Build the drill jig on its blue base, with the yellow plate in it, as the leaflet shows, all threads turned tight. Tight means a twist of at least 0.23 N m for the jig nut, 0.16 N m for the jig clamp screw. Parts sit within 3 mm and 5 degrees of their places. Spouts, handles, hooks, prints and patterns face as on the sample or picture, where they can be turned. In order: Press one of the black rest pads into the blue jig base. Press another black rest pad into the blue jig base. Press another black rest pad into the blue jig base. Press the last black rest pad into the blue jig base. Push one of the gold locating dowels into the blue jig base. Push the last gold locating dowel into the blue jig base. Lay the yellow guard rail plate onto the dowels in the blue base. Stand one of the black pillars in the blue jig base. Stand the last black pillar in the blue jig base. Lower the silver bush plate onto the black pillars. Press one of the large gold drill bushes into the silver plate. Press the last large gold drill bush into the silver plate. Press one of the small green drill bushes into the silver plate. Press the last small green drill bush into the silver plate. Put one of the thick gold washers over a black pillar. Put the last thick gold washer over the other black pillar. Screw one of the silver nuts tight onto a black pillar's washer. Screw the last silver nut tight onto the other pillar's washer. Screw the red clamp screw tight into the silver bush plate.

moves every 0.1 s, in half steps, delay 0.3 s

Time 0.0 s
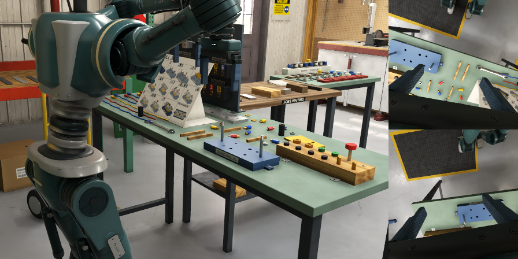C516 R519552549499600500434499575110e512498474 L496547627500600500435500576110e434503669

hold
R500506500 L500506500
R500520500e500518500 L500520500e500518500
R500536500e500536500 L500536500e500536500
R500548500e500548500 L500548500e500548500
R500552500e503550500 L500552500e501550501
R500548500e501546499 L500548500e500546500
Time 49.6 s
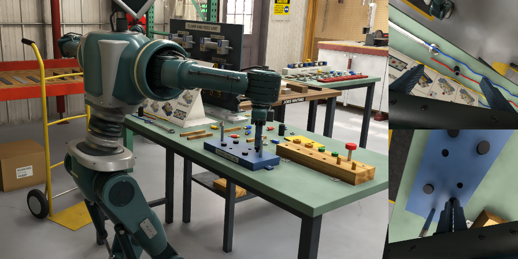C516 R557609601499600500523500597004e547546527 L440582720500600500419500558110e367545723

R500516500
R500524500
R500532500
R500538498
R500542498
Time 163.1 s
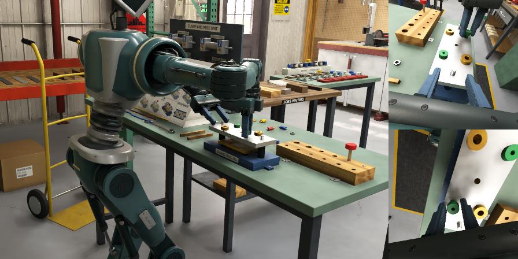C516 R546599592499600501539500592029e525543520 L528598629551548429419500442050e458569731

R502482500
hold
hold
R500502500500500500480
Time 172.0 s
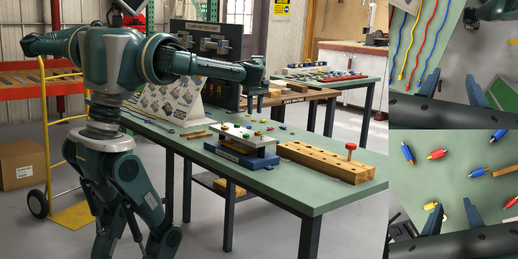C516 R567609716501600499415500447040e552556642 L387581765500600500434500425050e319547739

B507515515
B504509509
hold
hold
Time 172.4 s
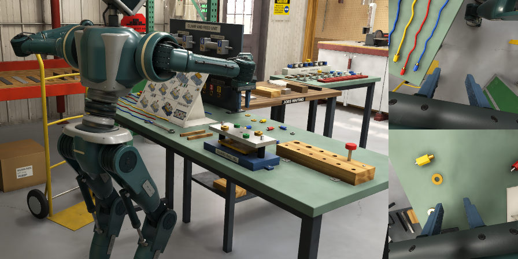C516 R557609738501600499420500441040e548556663 L374581773500600500440500420050e309547742

hold
hold
hold
R507500508
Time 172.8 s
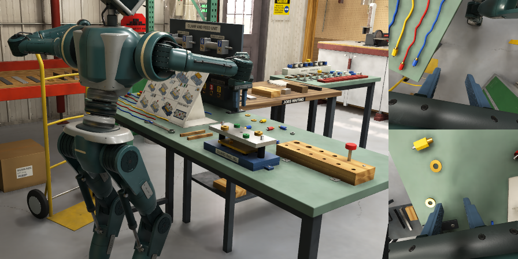C516 R555609742501600499420500439040e547556667 L371581774500600500441500419050e306547742

R516502517
R531502533
R542506545
R546518547
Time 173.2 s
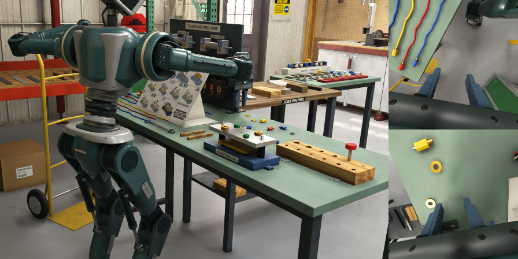C516 R555609742501600500421500439040e547556668 L371581774500600500441500419050e306547742

R540530540
R523534525
R511528510
R504516502
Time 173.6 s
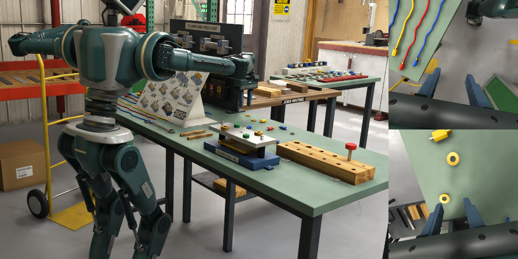C516 R563611751500600500420500439040e543556678 L371581774500600500441500419050e306547742

hold
hold
hold
hold
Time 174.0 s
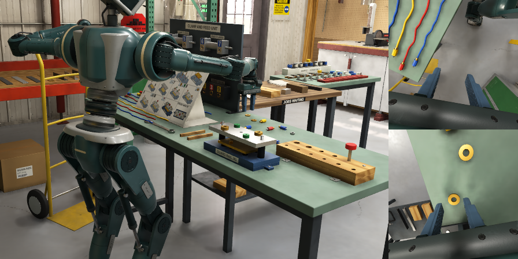C516 R566616754501600500420500439040e540558683 L371581774500600500441500419050e306547742

hold
hold
R499500497
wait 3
R500506500
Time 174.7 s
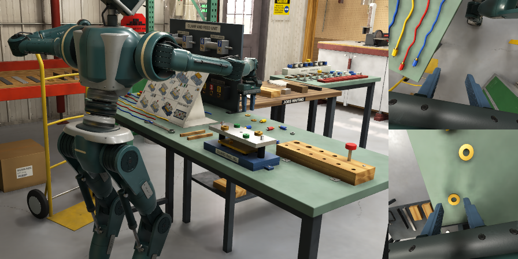C516 R566616754501600500420501439040e541558683 L371581774500600500441500419050e306547742

R501514498
R501522498
R501524498
R500520500
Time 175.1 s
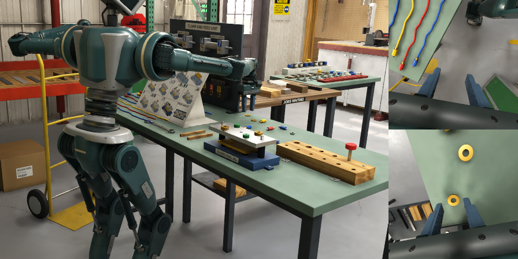C516 R566617754501600500420501439040e541558683 L371581774500600500441500419050e306547742

R500512500
hold
hold
R500500500500500500460
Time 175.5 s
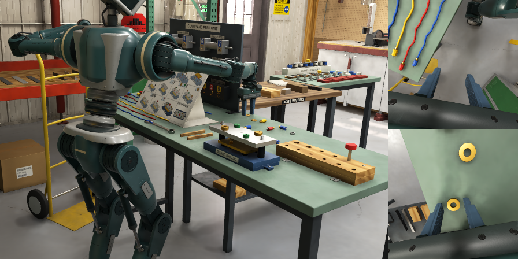C516 R566621753501600500420501439040e540560683 L371581774500600500441500419050e306547742

hold
hold
hold
hold
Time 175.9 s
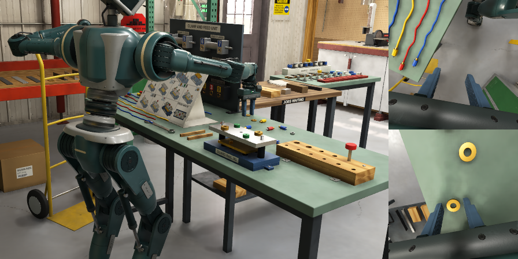C516 R566622753501600500420501439035e540560683 L371581774500600500441500419050e306547742

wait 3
R500490500
R499478497
R501458485
R503446468500502500500
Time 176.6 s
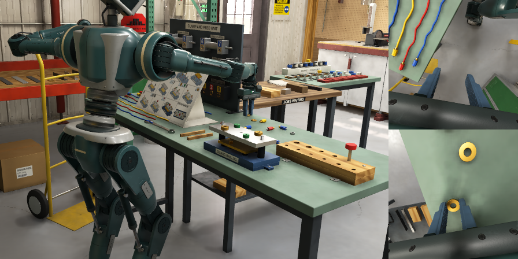C516 R566622753501600500420501439024e540560683 L371581774500600500441500419050e306547742

R506448438
R508464412
R510474398
R510480394
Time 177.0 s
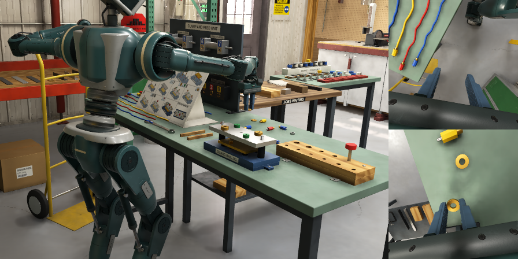C516 R567613749501600500420501440024e543557678 L371581774500600500441500419050e306547742

R510480394
R510480394
R510480394499502502500
R511482396
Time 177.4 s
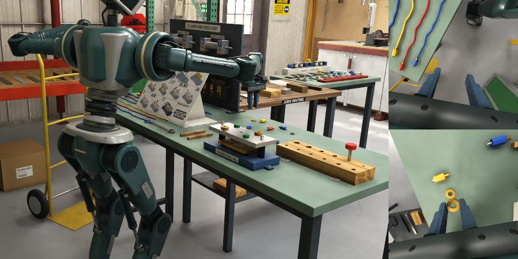C516 R569607728501600500420501440024e549555657 L371581774500600500441500419050e306547742

R511482396
R509480395
R510480394
R510480394
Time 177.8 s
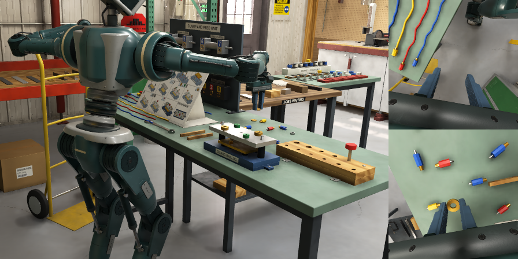C516 R571603705501600500419501441024e549552636 L371581774500600500441500419050e306547742

R510480394
R510480394499502502500
R509480395
R510480394
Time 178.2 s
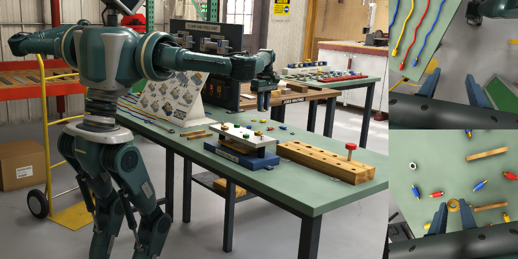C516 R573599683501600500419501441024e543547617 L371581774500600500441500419050e306547742

R510480394
R510480394e450482444
R510482394498502499500e448490447
R510482398
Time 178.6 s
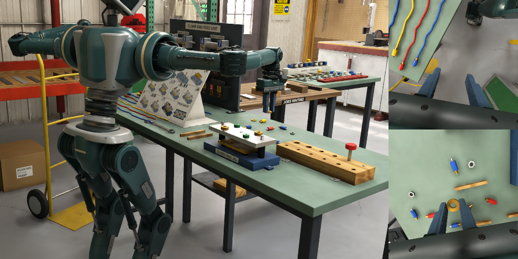C516 R575595661501600500419500441024e534541601 L371581774500600500441500419050e306547742

R509484409
R508486421
R505490445
R503494466
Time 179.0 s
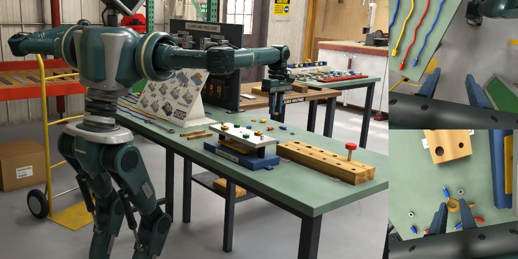C516 R578591640501600500418501442024e523538590 L371581774500600500441500419050e306547742

R501496485
hold
hold
hold
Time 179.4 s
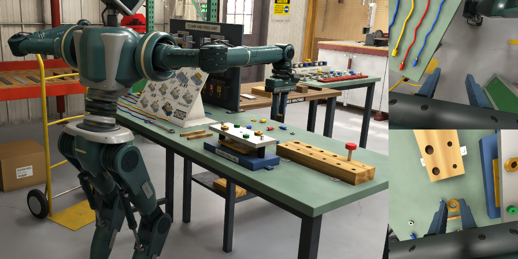C516 R579589629501600500418501442024e517536586 L371581774500600500441500419050e306547742

B500500496
B502501483
B505503465
B508505449
B509506438
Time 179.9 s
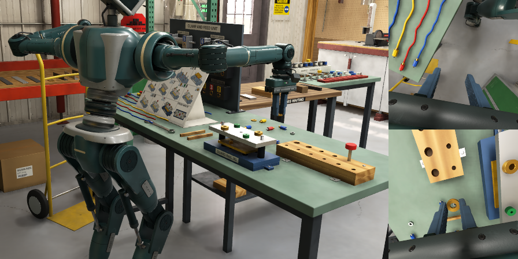C516 R578589628501600499418501443024e517536585 L372581774500600500441500419050e306547743

B510506434
B510505435
B509505443
B506504455
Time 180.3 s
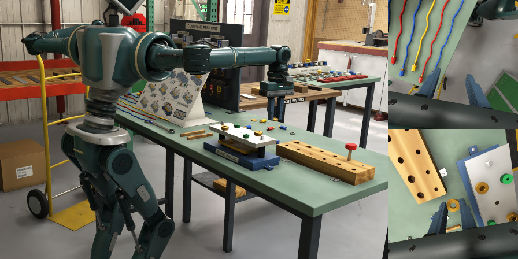C516 R570589608501600499410501456024e505536576 L388581784500600500429500429050e317547760

B504502473
hold
hold
hold
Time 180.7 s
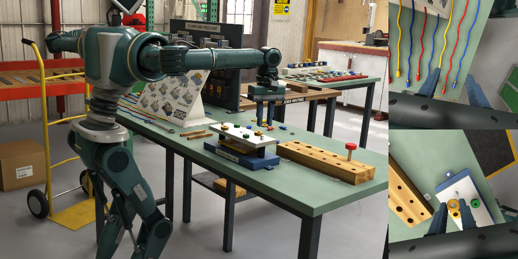C516 R559589589501600499405501470024e488536567 L406581791500600500419500441050e334547780

hold
hold
hold
E494500
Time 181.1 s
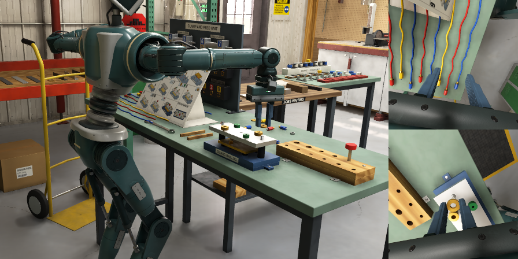C516 R559589588501600499404501471024e487536566 L407581791500600500419500442050e336547782

E473500
E442500
E411500
E396500
E403500
E431500
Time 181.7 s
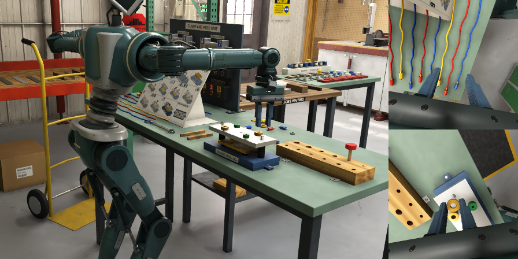C516 R559589588501600499404501471024e486536566 L407581791500600500419500442050e336547782

hold
hold
hold
hold
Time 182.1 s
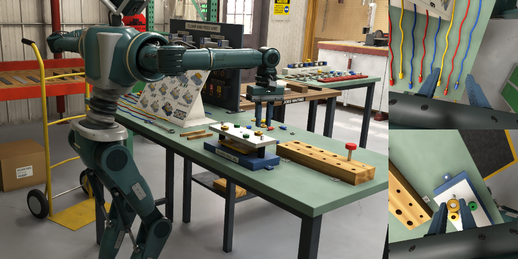C516 R559589588501600499404501471024e486536566 L407581791500600500419500442050e336547782

hold
hold
R499496498
R498492496
R498496494
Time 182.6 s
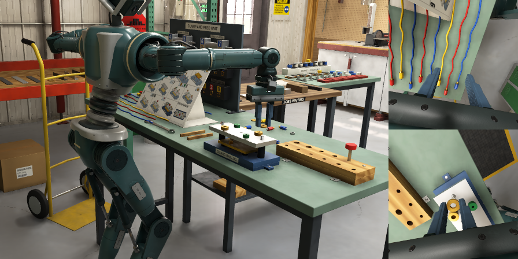C516 R559589588501600499404501471024e486536566 L407581791500600500419500442050e336547782

R498506494
hold
hold
hold
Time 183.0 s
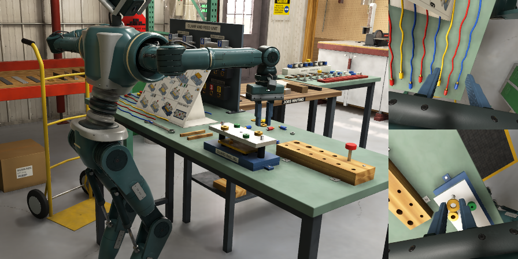C516 R559588587501600499404501471024e486536566 L407581791500600500419500442050e336547782

R500500500
hold
R500504500
R501510502
R502518506
R501528508
R501530508
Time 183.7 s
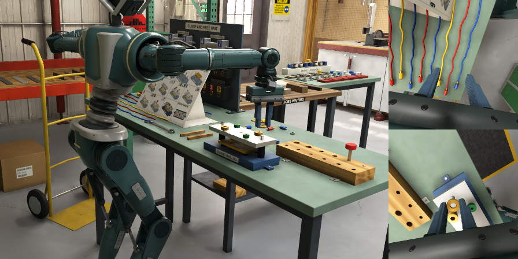C516 R558590587501600499404501471024e486536566 L407581791500600500419500442050e336547782

R502522504502500499500
R500516500
R499514498
R500516500
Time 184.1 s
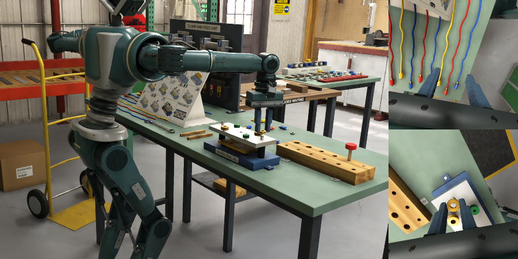C516 R559594588501600499404501471024e487536566 L407581791500600500419500442050e336547782

R500518500
R500516500
R500514500
R500510500
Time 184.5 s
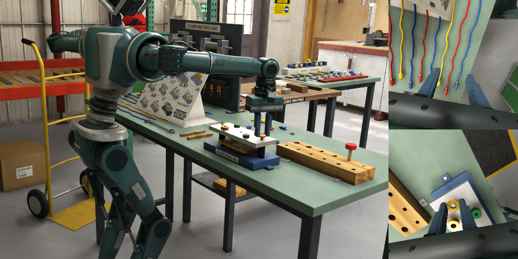C516 R559598589501600500404501471024e487536566 L407581791500600500419500442050e336547782

R500506500
hold
hold
R500506500500500500510
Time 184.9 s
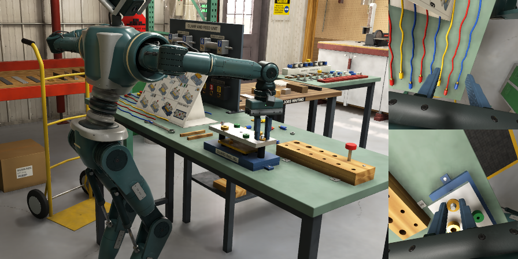C516 R559600589501600500404501471024e487536567 L407581791500600500419500442050e336547782

hold
hold
hold
R498498501
R498488501
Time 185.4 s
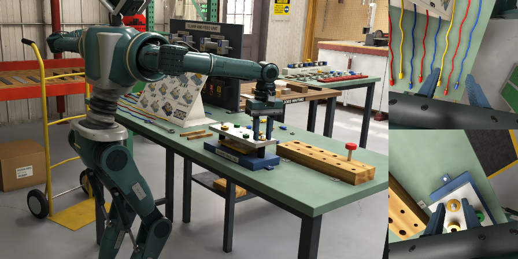C516 R559601589501600500404501471033e487536567 L407581791500600500419500442050e336547782

R501468506
R501446517e503502501
R505444542e515506504
R508462575500498500500e533510510
R510486600500496500506e548512516
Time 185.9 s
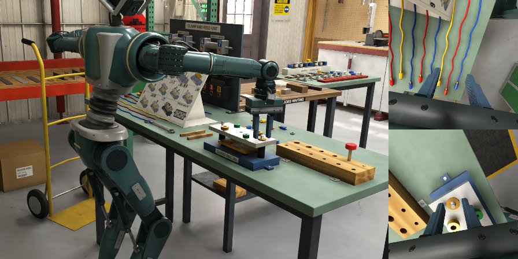C516 R559598589501600500404501471034e487536567 L407581791500600500419500442050e336547782

R511506608500496500500
R511514608500496500500
R511518608500496500500
R511516608500496500500
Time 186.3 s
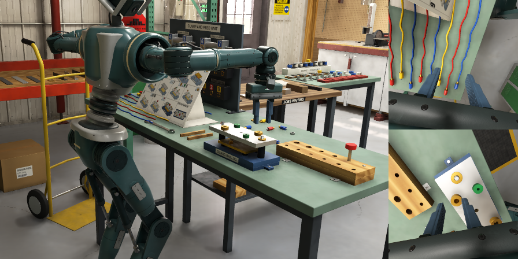C516 R560590603501600500405501470035e492538568 L407580791500600500419500442050e336548782

R510516611500496500500
R510518609500496500500
R510518609500496500500
R511516606502496499500
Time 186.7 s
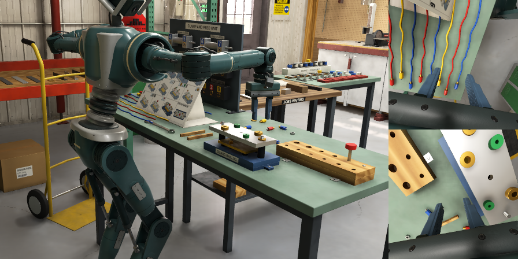C516 R562593625501600499406501467040e506541575 L407581791500600500419500442050e336548782

R511516608502496499500e564518568
R511518606500496500500e561516576
R511516608500496500500e558520584
R509518607500496500500
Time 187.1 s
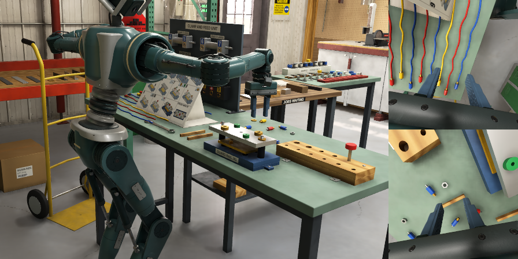C516 R564596648501600499407501464040e520547587 L407581791500600500419500442050e336548782

R509516607502496499500
R510516609502496499500
R511516608500496500500
R510518609500496500500
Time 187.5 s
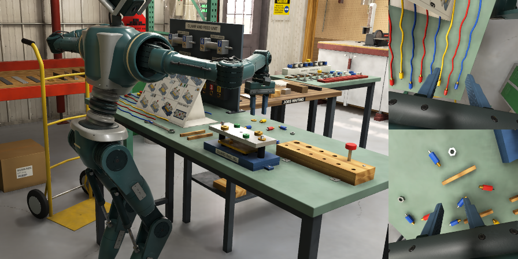C516 R566599670501600499408500462040e532551604 L407581791500600500419500442050e336547782

R511516608501496497500
R511516606501496497500
R511516606500496500500
R509518607500496500500
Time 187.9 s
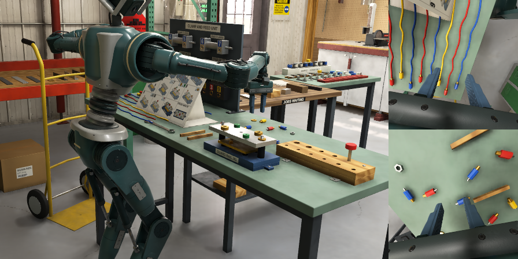C516 R568603693500600499409500459040e539555624 L407581791500600500419500442050e336547782

R509520607
R509532592501496497500
R507546569
R506550539
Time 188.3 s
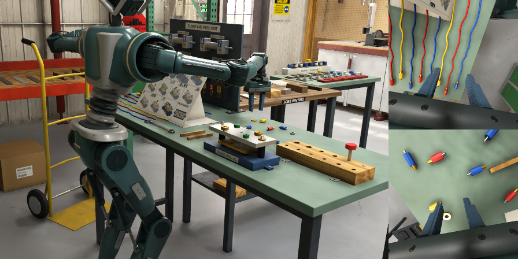C516 R570606715500600499410500456040e540556647 L407581791500600500419500442050e336547782

R503540516
R503524503
R502512499
hold
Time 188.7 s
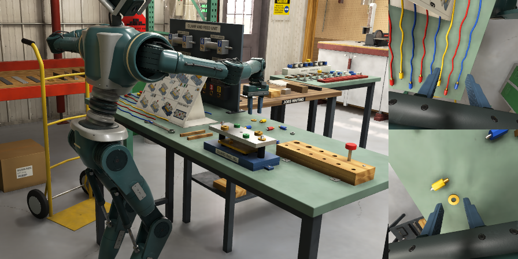C516 R571615731501600499411500455040e537559664 L407581791500600500419500442050e336547782

hold
hold
R497504499
R495508498
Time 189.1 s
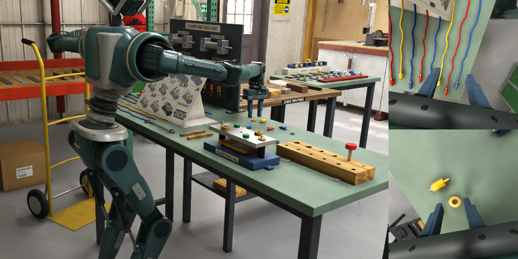C516 R572618731501600499411501455040e536560665 L407581791500600500419500442050e336547782

R495514498
R497516499
R497516499
R500510500
R500506500
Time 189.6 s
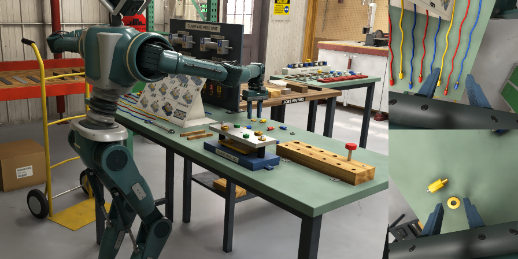C516 R571619731501600499411501455040e536561664 L407581791500600500419500442050e336547782

hold
hold
R500498500500500500460
hold
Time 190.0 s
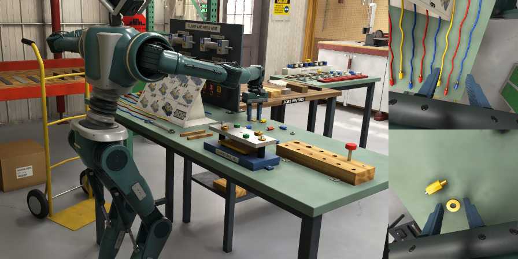C516 R571622731501600499411501455040e536562664 L407581791500600500419500442050e336547782

hold
hold
hold
hold
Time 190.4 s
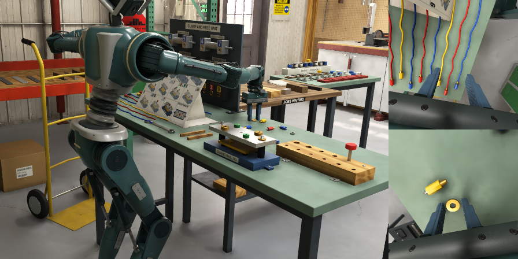C516 R571622731501600499411501455029e536562664 L407581791500600500419500442050e336547782

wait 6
R501490502
R499476498
R493456488
R487444469
R478444442
